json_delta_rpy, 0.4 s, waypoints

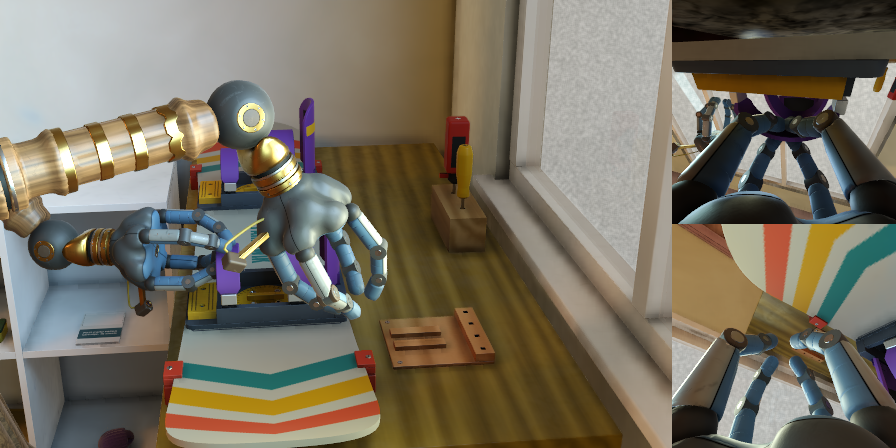R 587 -213 188, 47 2 -88, 21 97 14, 32, tips 0 -26 179, 26 0 179, 0 26 179, -26 0 179. L 417 59 136, 97 -25 1, 19 69 -70, 10, tips 0 13 175, 10 1 175, -2 -17 177, -17 -3 177. Base. Camera 458 -1315 743, 9 92 -38, 99 -10 -1

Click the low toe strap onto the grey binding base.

{"right": {"position": {"x": 0.7, "y": 0.1, "z": -0.1}, "thumb": {"thumb_x": 0.0, "thumb_y": -0.1, "thumb_z": 0.0}, "index": {"index_x": 0.1, "index_y": -0.8, "index_z": -0.3}, "middle": {"middle_x": 0.7, "middle_y": 0.2, "middle_z": 0.3}, "ring": {"ring_x": 0.2, "ring_y": -0.1, "ring_z": -0.8}}, "left": {"position": {"x": -0.9, "y": 0.1, "z": 1.6}, "rotation": {"roll": 0.4, "pitch": 1.1, "yaw": 0.0}, "grip": 0.00, "thumb": {"thumb_x": -2.0, "thumb_y": -24.8, "thumb_z": -19.0}, "index": {"index_x": -36.0, "index_y": -1.6, "index_z": -31.7}, "middle": {"middle_x": 2.6, "middle_y": 41.4, "middle_z": -33.1}, "ring": {"ring_x": 42.1, "ring_y": 2.9, "ring_z": -34.0}}, "base": {"forward": -0.1, "left": -0.2, "turn_left": 0.0}}
